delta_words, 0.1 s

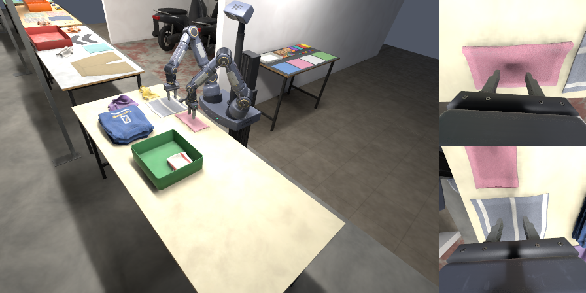R -293 922 1636, 0 100 0, -76 0 -64, 43. L -134 979 1502, 0 100 0, -54 0 84, 55. Base. Camera 1045, 5 64 76, 100 -8 0

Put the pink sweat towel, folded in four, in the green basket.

R left 3 up 1 away 8 tipaway 0 L left 1 down 8 away 7 ccw 6 B500500500
